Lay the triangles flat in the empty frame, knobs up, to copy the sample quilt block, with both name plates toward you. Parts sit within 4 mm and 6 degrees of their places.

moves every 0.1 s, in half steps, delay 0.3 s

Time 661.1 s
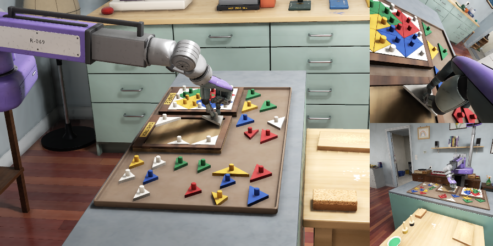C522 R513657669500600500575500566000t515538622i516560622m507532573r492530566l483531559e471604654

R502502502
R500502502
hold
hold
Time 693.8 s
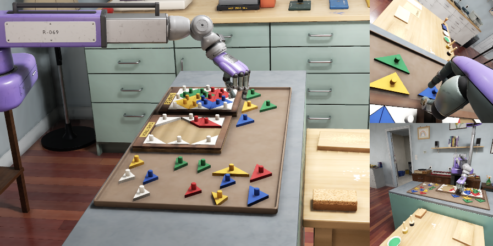C522 R538651692500600500582500442007t515530621i515567623m507536587r491531578l482532570e487599702

R550522527502510498500
R529522517500506498500
R511514507
hold
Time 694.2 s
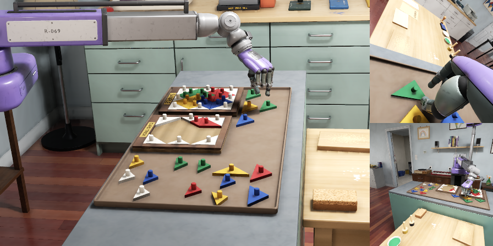C522 R554654701500600500576500435007t515530621i515567623m507536587r491531578l481532571e505602712

R498500498
R498498498
R498500498i500498500
R498512496t500504500i501495499
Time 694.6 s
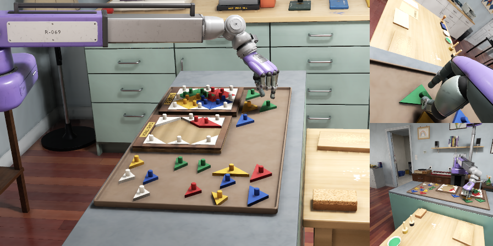C522 R556656702501600500575500434007t515530621i515567623m507536587r491531578l481532571e507604714

R498524496502500500500i501495499
R498522496
R498512498t500503500i500502500
R498504498t499503501i499503501
Ri499504501
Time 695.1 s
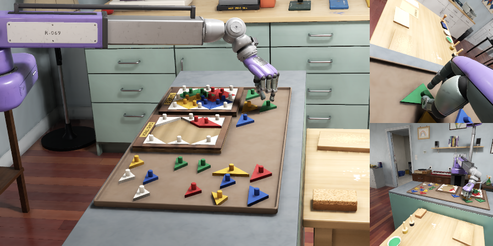C522 R556660702500600501575500434001t516533622i516562622m507536587r491531578l481532571e507607713

Rt500504500
Rt500505500i500498500
R498498500t500505499i501496499
R498500500t500505500i501495499
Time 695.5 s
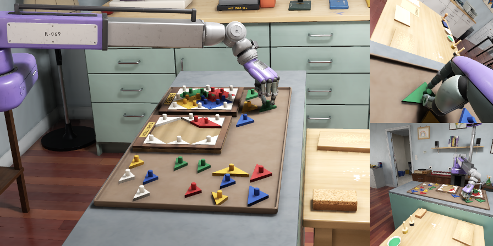C522 R556661702500600501575500434000t515536622i515565623m507536587r491531578l481532571e507608713

Rt500501499i500501500
Rt500505498i500497500m500499498r500500498l501500499
Rt501508496i501494499m500498496r500499496l502499496
Rt501507497m500498496
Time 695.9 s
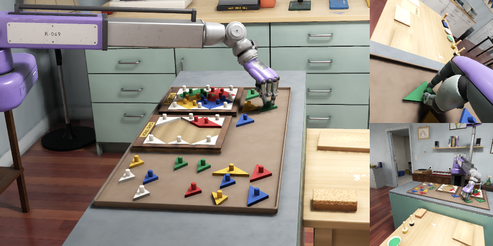C522 R556661702500600501575500434000t515539623i516563622m507537587r491531578l481532571e507608713

Rm500498496r500499496l502499496
Rm500498496r500499496l501499496
R496496498i500495499m500498496r500499496l501499496
Rm500498496r500499496l501500496
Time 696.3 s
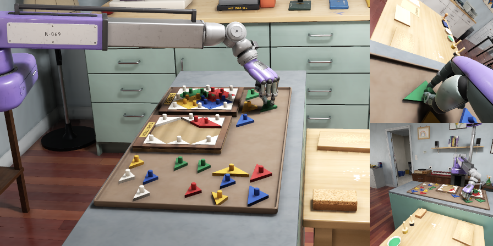C522 R556662702500600501575500434000t515540622i516563622m506536585r492530575l483531567e507608713

Rm500499496r500499496
R498498498m500499496r500499496l501500498
Rm500499496r500500496l500500498
Rt500506498m500499496
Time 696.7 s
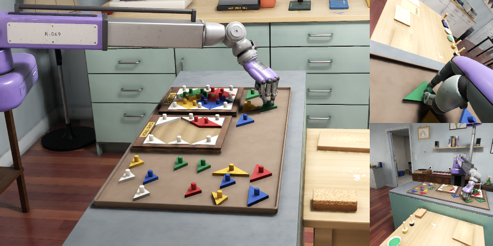C522 R556661702500600501575500434000t516540621i516563622m506534581r492529570l483531561e507608713

R498490498m500499496r500500497
R498480498m501499496r500500497
R494466497500502500500
R488452495
R473448487500506500500
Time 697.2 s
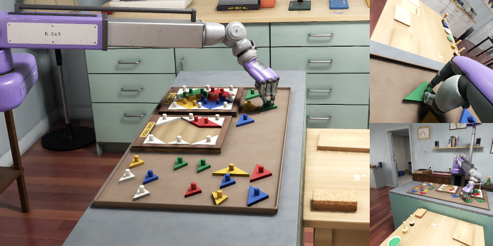C522 R556660701500600501575500434000t515540621i516563622m506533576r492529567l483530559e507607713

R450456477500512500500
R423468466500520500500
R396486456500528500500
R380496450500532502500
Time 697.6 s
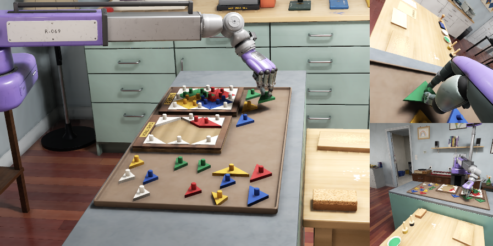C522 R552651700500600501573500432000t515540621i516563622m507533574r492529566l483530559e502599711

R376500448500532502500
R373500445500534502500
R373500445500534502500
R376500448498532502500
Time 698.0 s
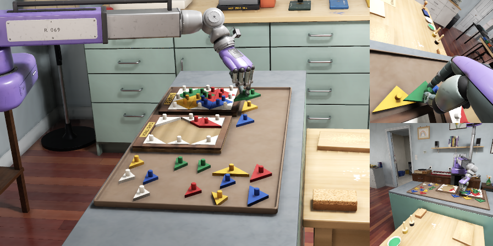C522 R530649690501600501558500419000t515540621i516563622m507533574r492529566l483530559e483597706

R376500448498532502500
R382500450500532502500
R398498456500528502500
R419502464500522502500
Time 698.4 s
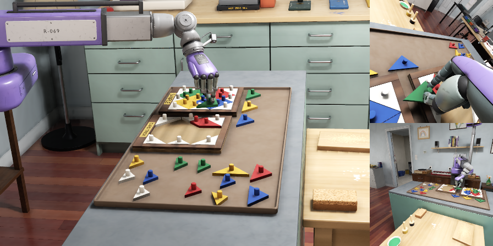C522 R504649679501600500537500407000t515540621i516563622m507533574r492529566l483530559e462597700

R442506474500516502500
R465518485500510502500
R483534492
R492534495
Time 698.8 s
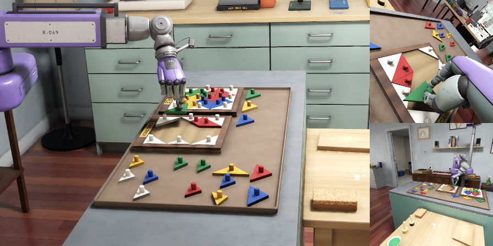C522 R484649670501600501519500402000t515540621i516563622m507533574r492529566l483530559e449597695

R496516498
hold
hold
hold
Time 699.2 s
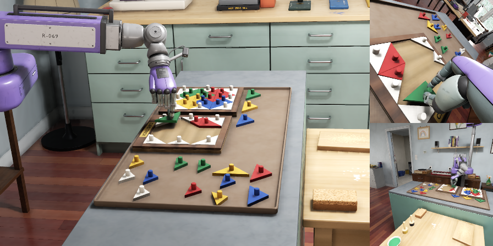C522 R481655669500600500517500401000t515540621i516563622m507533574r492529566l483530559e447602694

hold
hold
R500500500
hold
R500500498t501505499i501494499m500500499
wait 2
R500500500500504500500t501508498i501493499
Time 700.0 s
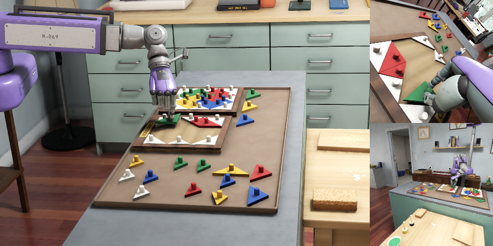C522 R481655669500600500517500401000t515540622i516563622m507533574r492529566l483530559e448602694

R500500500500506500500
R500504500
R500508498
R500510498t502509497
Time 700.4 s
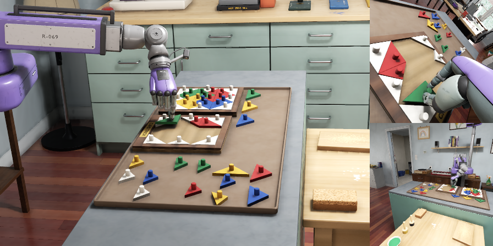C522 R481656669500600500514500401000t515539623i516561622m507533573r492529566l483530559e449602694

R498508500
R497504506
R497502512
R497502508
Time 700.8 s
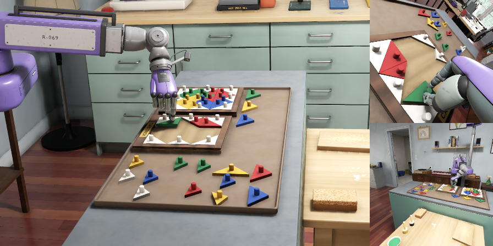C522 R481658669500600500514500401000t516539623i516562622m507533573r492529566l483530559e449604694

R498504502
hold
hold
hold
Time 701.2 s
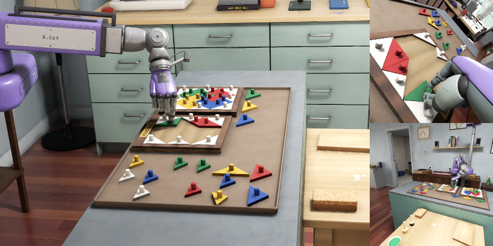C522 R481658671500600500514500401000t516540623i516562622m507533573r492529566l483530559e449604696

R500498500t500504498i500497499r500500499
R500496500t500499500i500499500r500500501
Ri500501500r499500500
R498500500r500500499
Rt500499500i500501500r500500499
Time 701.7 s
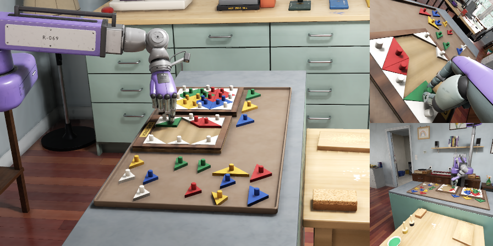C522 R481658671500600500514500401000t515539622i516562622m507533573r492529566l483530559e449604696

R498498498i500501500
R500496498t500495500i499505501m500500501r500500501
R500492498t500491500i499506501m499502505r500500503l500501504
R498476498i500504500m499502508r500500505l500500505
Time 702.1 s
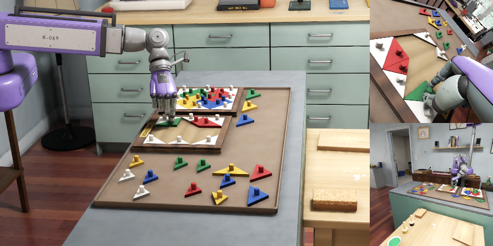C522 R481658671500600500514500401000t515538623i516564623m507533573r492529567l483530559e449604696

R499464494i500501500r499500505
R508466479500496498500i500498500l500500506
R518476458500490498500i500498500m500501503r499501503
R531486431500484500500i500498500m500501503r500501503l500500504
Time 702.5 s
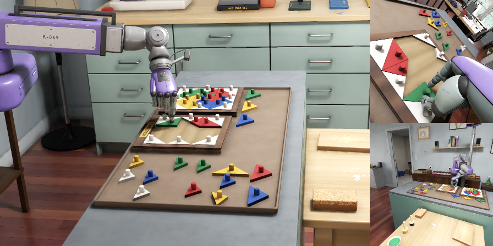C522 R481655671500600500514500401007t515530623i515569623m506534579r492529571l483531562e448601695

R541496408498480500500m500501503r500501502l500501502
R549500390498476500500i500499500m500501504r500501502l500501502
R554500381500472498500t500500499r500501502l500501502
R554498377500470498500r500501502l500501502
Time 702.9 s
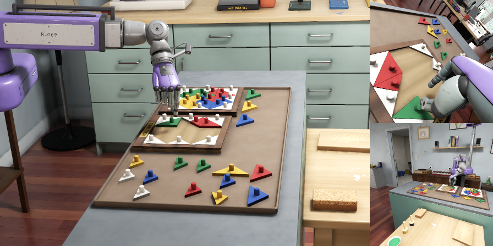C522 R486651660500600501522501403007t515529623i515567623m506535583r492530575l482530567e452598684

R554498375498470498500l500501502
R554500379498472498500l500501502
R556500377498472498500
R554498379498472498500
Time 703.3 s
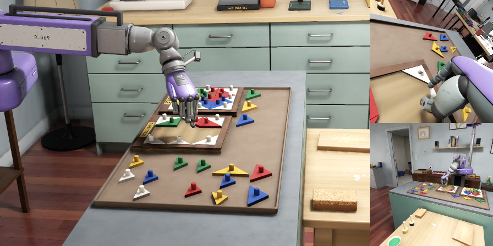C522 R498651635500600501542501409007t515529622i515566623m506536586r492531578l482532569e460598661

R554500381498474498500
R549506392498476498500
R539516411498478498500
R528524436500484498500
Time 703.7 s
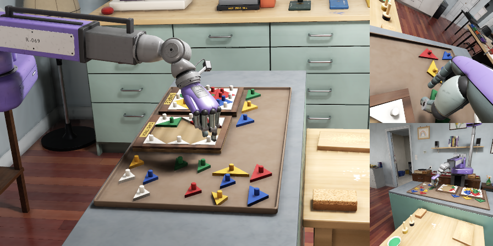C522 R510651609500600500560501420007t515529622i515566623m506536586r492531578l482532570e469599636

R518526462500492498500
R508516483
hold
hold
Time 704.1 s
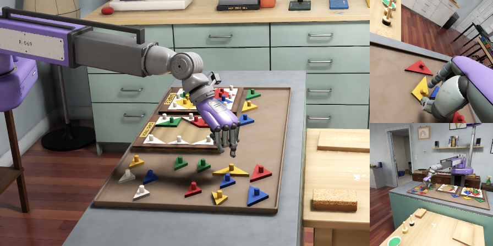C522 R518655592500600501570500428007t515529622i515566623m506536586r492531578l482532570e474603621

R498498500500498500500
hold
hold
hold
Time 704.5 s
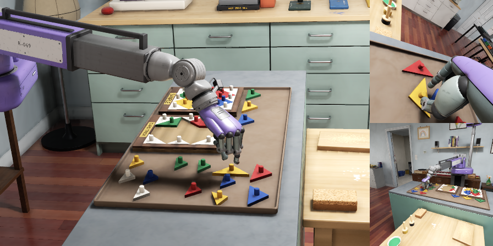C522 R519656591500600500570500429007t515529622i515566623m506536586r492531578l482532570e474604620

hold
R498498502
hold
R498496502
hold
R500498502
hold
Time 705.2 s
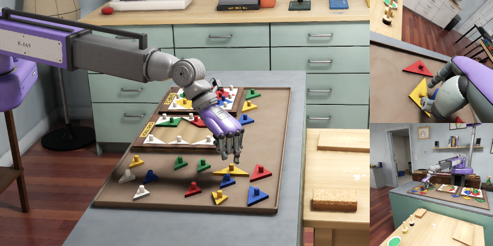C522 R519656591500600500571500429007t515529622i515566623m506536586r492531578l482532570e474604620

R498506500t500503500i501496499
R498520500t500504500i501495499
R500524502i500497500
R500518502t499504500i499502500
R498510500
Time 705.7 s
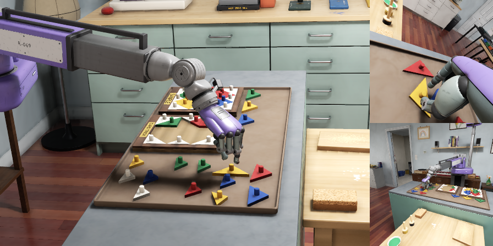C522 R519658591500600500571500429005t515530622i516564622m506536586r492531578l482532570e474605620

R498502500t500504500i500499500
Rt500503500i501496499
Rt500503500i501495499
R498500500t500503500
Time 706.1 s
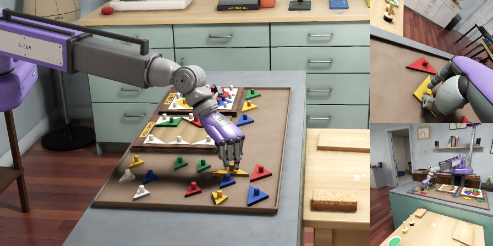C522 R519661591500600500571500429001t515535622i515564623m506536586r492531578l482532570e475608620

Rt500502499i499503500r500500499
R498500500t501506498i500499500m500499497r500499496l501500497
Ri500498500m500498496l502499496
Rt501504498i501496499m500498496r500499496
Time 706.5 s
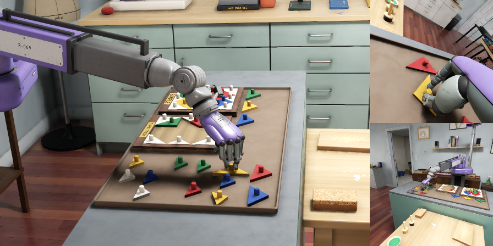C522 R519661591500600500571500429000t515537622i516561622m506536586r492531578l482532570e475608620

Rt501504499i501494499m500498496r500499496l501499496
Rt500506499i501493499m500498496r500499496l501499496
R500492502m500499496r500499496
R500482502t500507498m500499496r500499496l501500497
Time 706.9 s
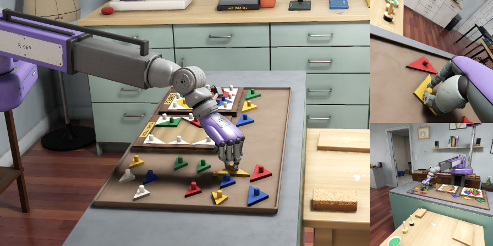C522 R519662591500600500571500429000t515539621i516562622m506535583r492530575l483531566e474608620

R496466504500502500500t501509497i501494498m500499496r500499496l501500497
R491452507500504500500i501494499m500499496r500499496
R482450522500510500500m500499496r500500496l500500498
R468456543500518500500
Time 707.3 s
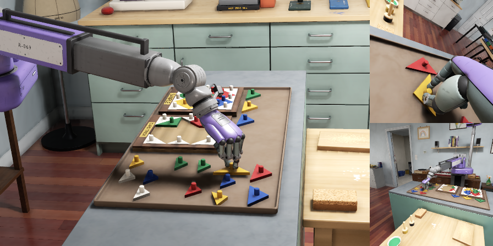C522 R519659592500600500571500429000t515538622i516561622m506533579r492529571l483530562e474605621

R449470569500526500500t500507498i501492498m501500497
R431484592500536500500
R417496609500542500500r500500498
R415500610500544502500
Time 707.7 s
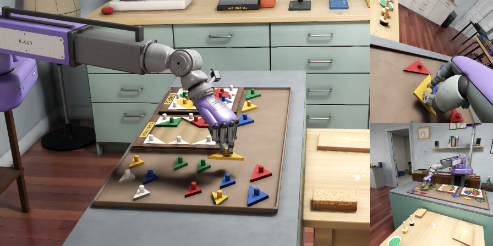C522 R514650598501600500563500423000t515539622i516562622m506532575r492529567l483530559e469598631

R417500610500544502500
R417500610502546502500
R422500605502542502500
R433500590502536502500
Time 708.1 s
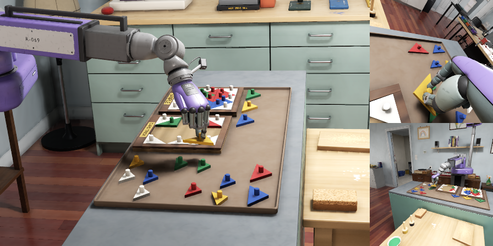C522 R497649620501600500537499407000t515539622i516561622m507533573r492529567l483530559e457597655

R447504569502528502500
R461508550502522502500
R477518530502514502500
R488534517
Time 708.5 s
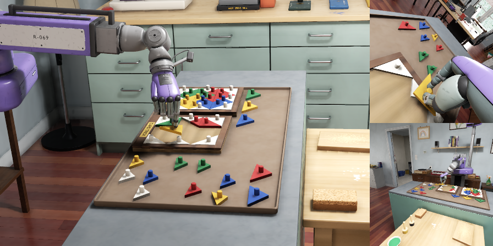C522 R481649640501600500510499400000t515539622i516561622m507533573r492529566l483530559e449597673

R495534506
R498518502
hold
R498500500500502500500
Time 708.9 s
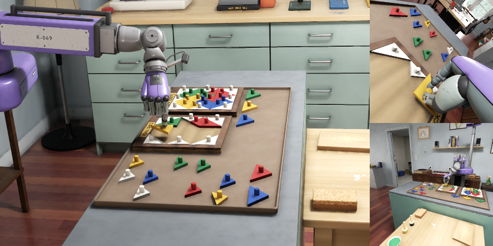C522 R477654646501600500501500400000t515539622i516561622m507533573r492529566l483530559e448602677

hold
R500498498500500500500
hold
hold
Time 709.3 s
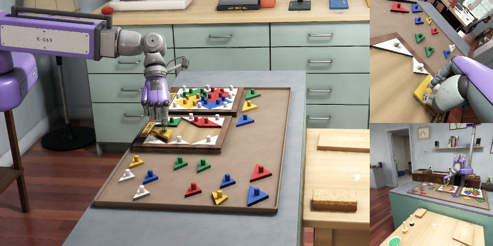C522 R477656647500600500500500400000t515539622i516561622m507533573r492529566l483530559e448602677

R498500498
R498500496500502500500
R500504496
R500508496t501508497r499501498
R498510498
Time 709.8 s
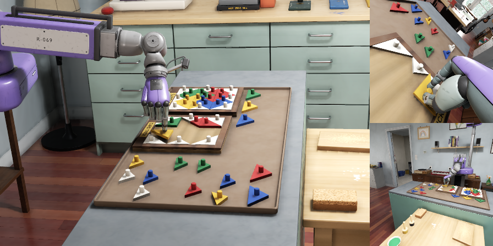C522 R477656646500600500500500400000t515539622i516561622m507533573r492529566l483530559e448602677

R498508498
R495506493
R493504489
R493502491
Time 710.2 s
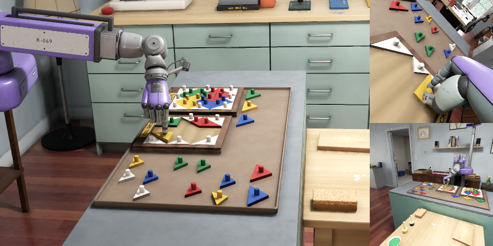C522 R477658646500600500500500400000t515539622i516562622m507533573r492529566l483530558e448604677

R496502496
hold
Ri500494499r500500498
hold
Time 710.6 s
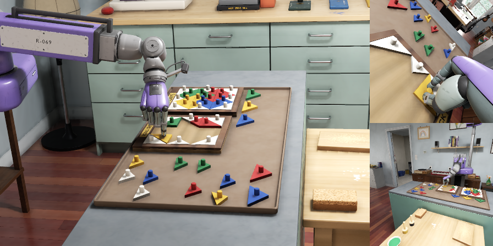C522 R476658644500600500500500400000t515539622i516562622m507533573r492529566l483530558e448604675

Ri501492498
Rt501505498i501494499r500500499
R500498500t500502500i500498500
Rt500499500i500501500r499500500l500500501
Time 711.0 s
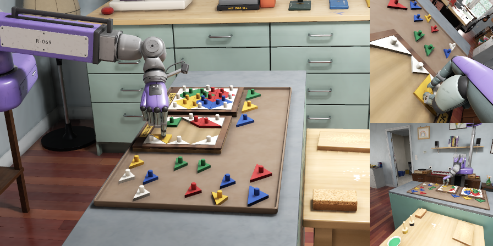C522 R476658644500600500500500400000t515539622i516562622m507533573r492529566l483530558e448604675

Rr499500500l500500501
Ri500501500r499500500l501500500
Rt500499500i499501500r500500499l501500500
R498498498t500497500i499503501
R498496498t500493500i499505501m500501503r500500503l500500502
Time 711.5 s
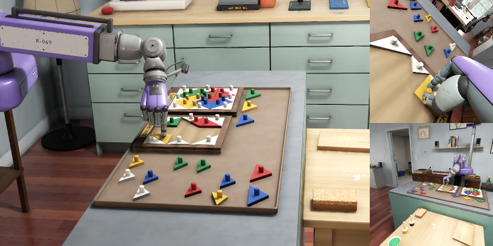C522 R476658644500600500500500400000t515538622i516563622m507533573r491529566l482530559e448604675

R498490498t500492500m499500506r500502505l501499505
R498476500i500502500m499500507r500501506l500501508
R500464496i500499500m499501504r500502505l500501505
R508466479500498500500m500501503l500501504
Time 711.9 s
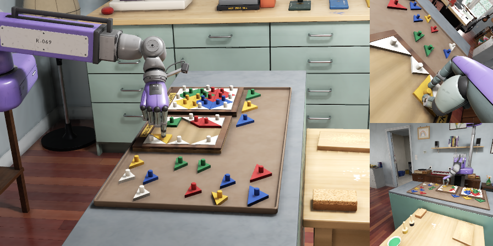C522 R476658644500600500500500400003t515532622i515568623m507533576r492529569l482530560e448604675

R517476453500496500500i500499500m500501503r500501503
R528488422500492500500i500499500m500501503l500501502
R536496397500488500500m500501503r499500502l500501502
R544498382500486500500m500501503r499500502l500501502
